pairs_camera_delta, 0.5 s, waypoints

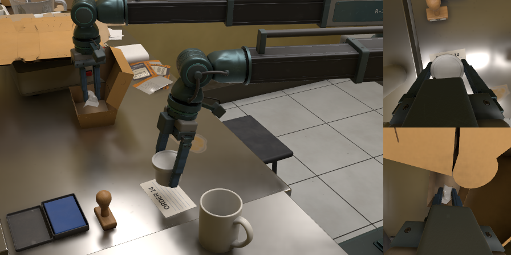R -271 -85 1337, -3 84 54, 90 -21 38, 21. L -55 92 1055, -25 87 42, -45 -49 75, 72. Camera 1595, 3 -85 -53

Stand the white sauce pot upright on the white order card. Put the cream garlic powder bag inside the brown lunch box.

R: position x=-2 y=+43 z=+28 grip=-1 | L: position x=-1 y=+43 z=+26 rotation rx=-0.3 ry=-0.3 rz=+0.5 grip=-5
